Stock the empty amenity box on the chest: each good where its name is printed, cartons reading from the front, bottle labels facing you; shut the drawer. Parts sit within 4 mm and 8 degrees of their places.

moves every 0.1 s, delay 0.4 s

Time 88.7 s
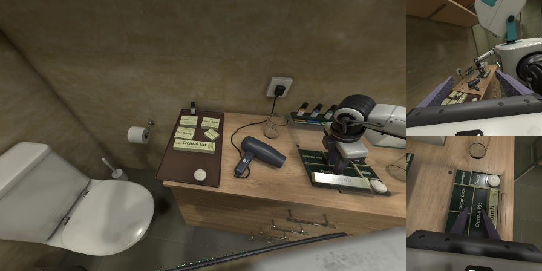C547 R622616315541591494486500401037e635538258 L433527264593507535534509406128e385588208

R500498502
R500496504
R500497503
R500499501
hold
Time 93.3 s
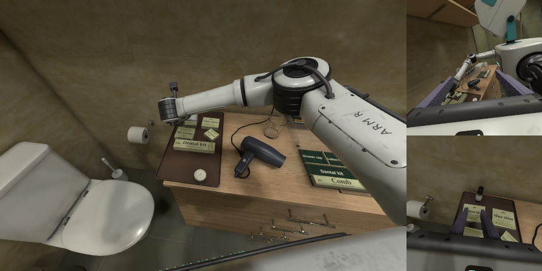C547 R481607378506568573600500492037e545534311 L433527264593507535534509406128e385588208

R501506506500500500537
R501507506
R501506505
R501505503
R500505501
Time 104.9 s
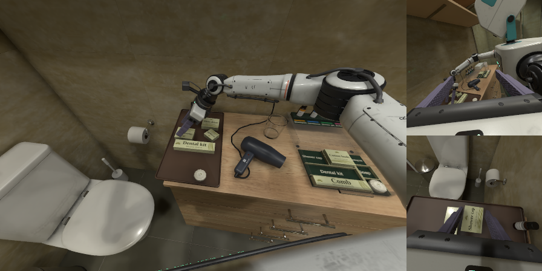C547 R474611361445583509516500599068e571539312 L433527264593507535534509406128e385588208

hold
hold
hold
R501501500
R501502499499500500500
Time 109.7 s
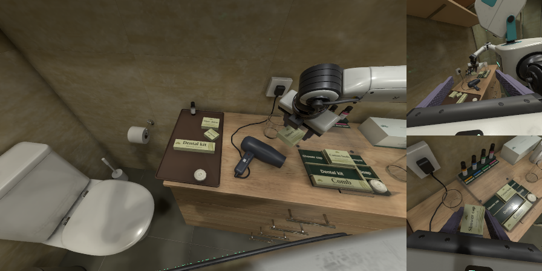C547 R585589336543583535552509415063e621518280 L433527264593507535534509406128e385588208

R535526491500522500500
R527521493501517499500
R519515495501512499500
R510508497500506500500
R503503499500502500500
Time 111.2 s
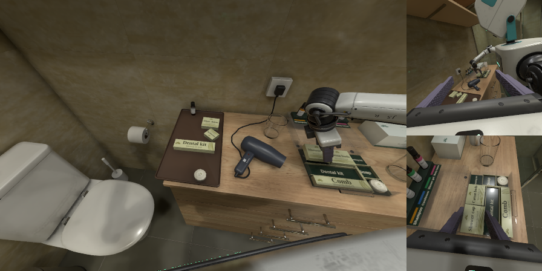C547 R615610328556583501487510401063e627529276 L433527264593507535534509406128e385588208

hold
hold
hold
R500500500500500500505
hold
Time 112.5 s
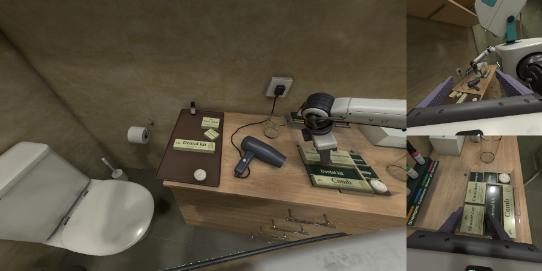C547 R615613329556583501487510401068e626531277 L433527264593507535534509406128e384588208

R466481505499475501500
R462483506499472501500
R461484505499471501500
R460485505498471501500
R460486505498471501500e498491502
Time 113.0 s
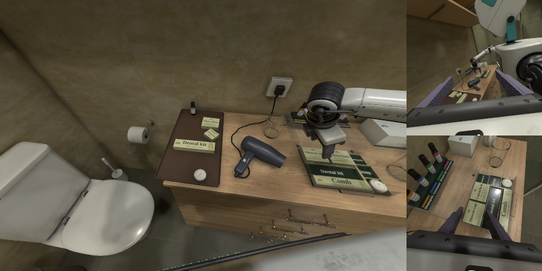C547 R605601330552584515514510401068e628529274 L433527264593507535534509406128e385588208

R459486506498471502500
R459490505498471501500
R460495505498471501500
R460498505498470501500
R459499505498470501500
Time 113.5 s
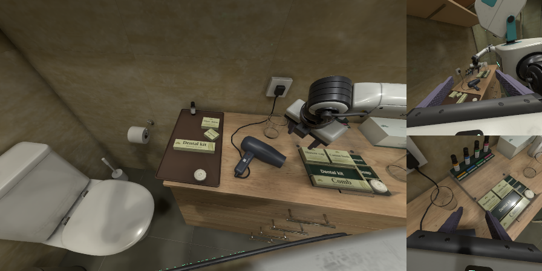C547 R585594332538585537560508420068e627526275 L433527264593507535534509406128e385588208

R460499505498471500500e496495506
R460499505498471500500e494493507
R459500504498471500500e494495508
R459500504498470500500e492496509
R460500504498470500500e491496510
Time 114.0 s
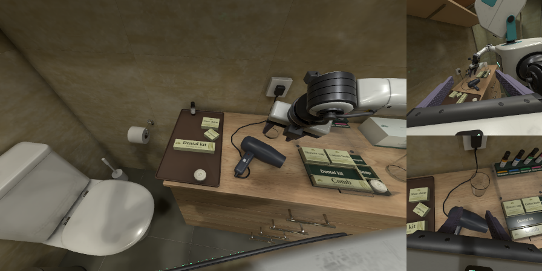C547 R561591335511587548595505469068e624524278 L433527264593507535534509406128e385588208

R460500504499471500500e489496512
R459500504499471499500e487496515
R460501504499470499500e483495516
R460504504499470499500e483498517
R460508503500470499500e480501519
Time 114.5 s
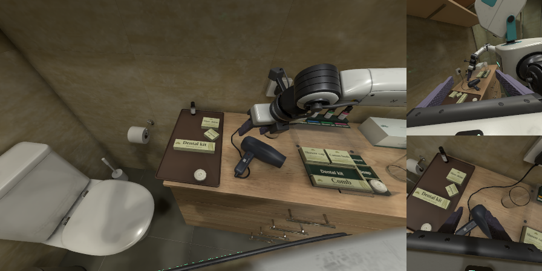C547 R538591337485589544597504524068e619521284 L433527264593507535534509406128e385588208

R460514503500470499500
R460519504500470499500
R460522504500470499500
R461522503500471499500
R465519502501474499500
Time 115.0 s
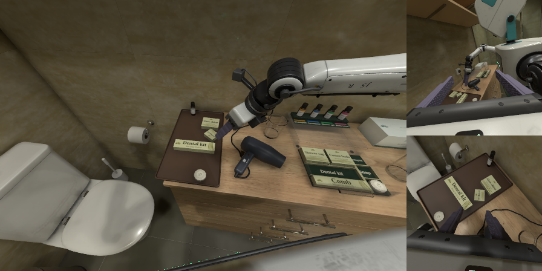C547 R516595339467590528569502573068e607520295 L433527264593507535534509406128e385588208

R470517502501477499500
R476513502501482499500
R483510502501487500500
R491504501501493500500
R498501500
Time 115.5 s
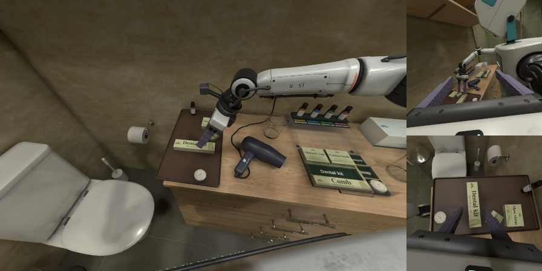C547 R497605340460591511528501596068e594526305 L433527264593507535534509406128e385588208

hold
hold
R499503501500500500487
R498505502
R497507502
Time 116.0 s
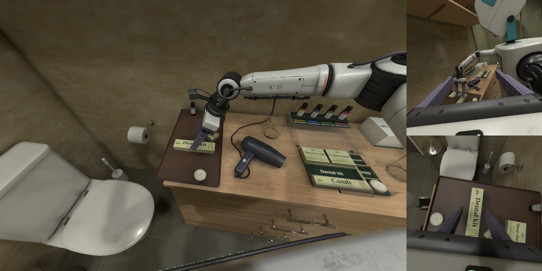C547 R491609341460591505512500599068e585530309 L433527264593507535534509406128e385588208

R496508503
R497507502
R499506501
R499507500
R498508500
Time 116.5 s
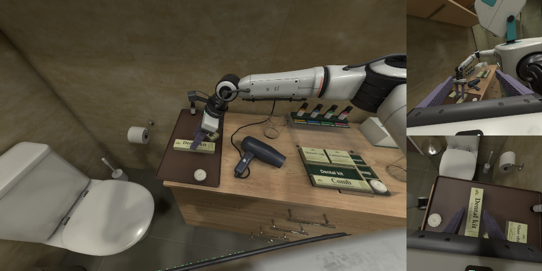C547 R490612342460591505512500599055e584532309 L433527264593507535534509406128e385589208

R498505500
hold
hold
R500500500500500500485
hold
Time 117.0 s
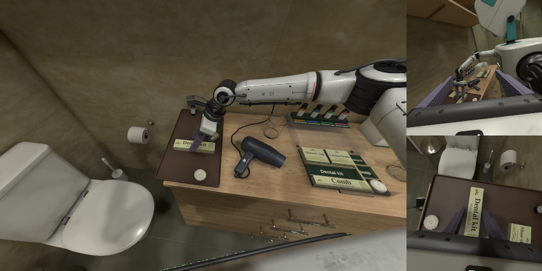C547 R489615342460591505512500599055e583534310 L433527264593507535534509406128e385588208

hold
hold
hold
hold
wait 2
R504490500e505492498
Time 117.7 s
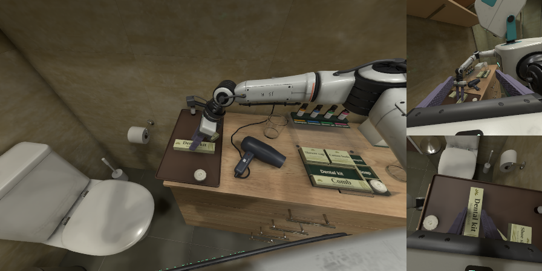C547 R489615342460591505512500599042e582534310 L433527264593507535534509406128e385589208

R509480498e510487496
R518472496e520486492
R525468494e527484488
R532464493
R536464492
R542470491
R547479489
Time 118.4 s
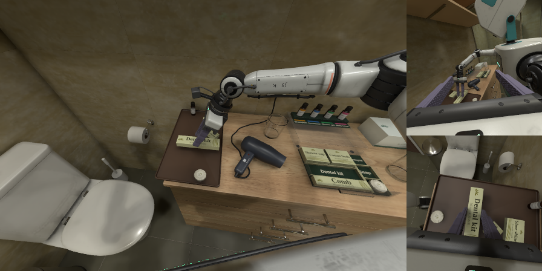C547 R495606341459591505512500599042e587529308 L433527264593507535534509406128e385588208

R551489488500500500500
R552496488
R553499488e536505463
R554500488500500499500
R553500488
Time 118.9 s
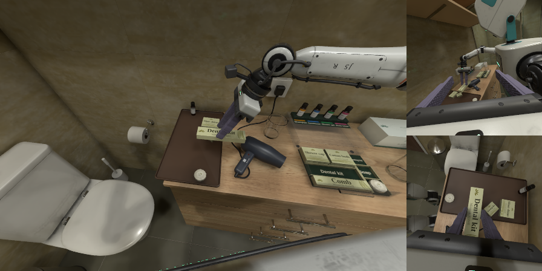C547 R520590335459591506512499599042e612524292 L433527264593507535534509406128e385588208

R553500488
R553500488501499500500
R554500488
R554501488500500499500
R553501489
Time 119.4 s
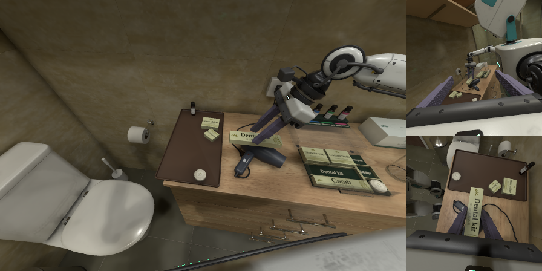C547 R549589329459591507513498599042e629530271 L433527264593507535534509406128e385588208

R553502488
R553502488
R553503488500500499500
R553505489501500499500e501512475
R550514489
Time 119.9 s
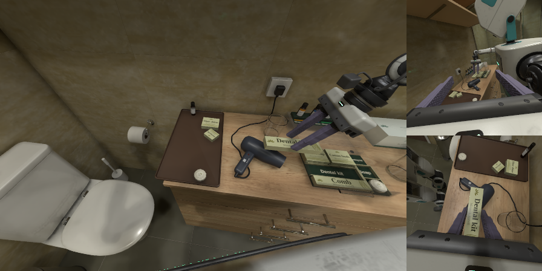C547 R579590322459591508512497599042e637537249 L433527264593507535534509406128e385588208

R545523490
R539528491500501500500
R532527493
R525521495
R518515496
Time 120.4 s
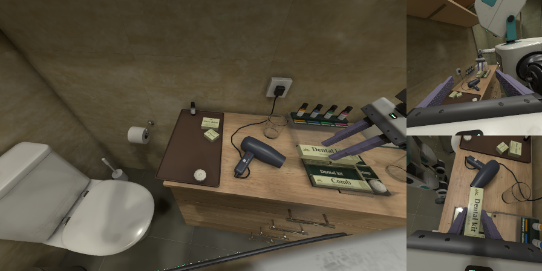C547 R607596316460591509512496599042e638543236 L433527264593507535534509406128e385589208

R509508498
hold
R500500500500500499500
hold
R500501500
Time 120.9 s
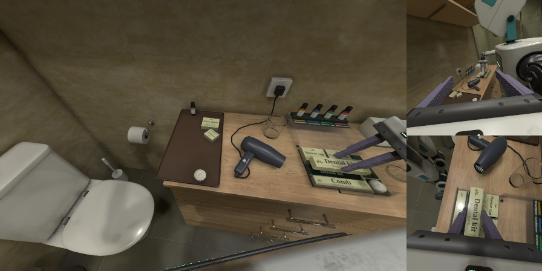C547 R619606313459591509513496599042e638543232 L433527264593507535534509406128e385589208

R500509499500500498500
R500516498501500497500
R500515498e500503496
R500511499e500503500
R500507500e500501501
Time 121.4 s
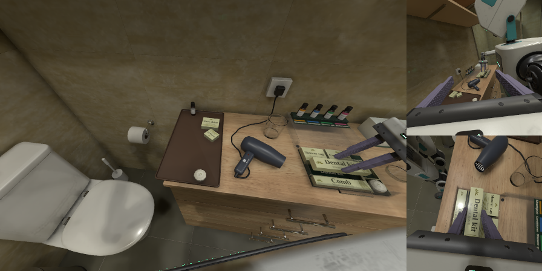C547 R619607313461591509513495599042e638543232 L433527264593507535534509406128e385589208

R500504500
hold
hold
R500501500500500500505
hold
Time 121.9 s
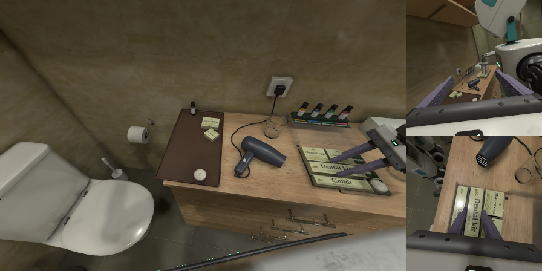C547 R619613313463592510513494599042e638543231 L433527264593507535534509406128e384588208

hold
hold
hold
hold
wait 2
R496491500
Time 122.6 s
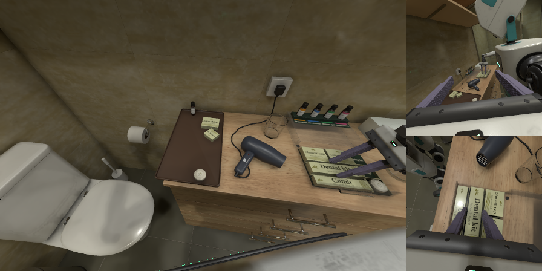C547 R619613313463592510513494599047e638543231 L433527264593507535534509406128e384588208

R491482500500500501500
R479480499499500502500
R467481499499500503500e500502499
R458482499500500503500e500502499
R454481499500500504500e500501501
R452481499500500505500e500499505
R452481500500500505500e500499509
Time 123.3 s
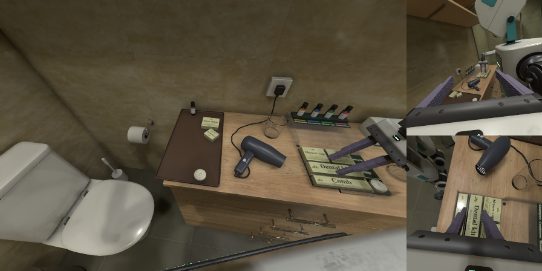C547 R610605312460591510513495599047e638543231 L433526264593507535534509406128e384588208

R452482499500500504500e500498512
R451484499500500505500e500497514
R450489499500500505500
R449494499500500505500
R448497499499499505500
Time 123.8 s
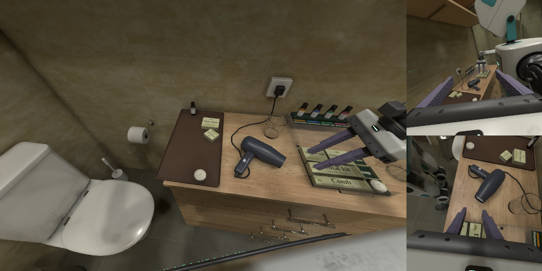C547 R584595312454588510513496599047e638543234 L433527264593507535534509406128e385589208

R448499499500500505500
R449501499500500505500
R449503499500500505500
R449506500500500505500
R449507499500500505500
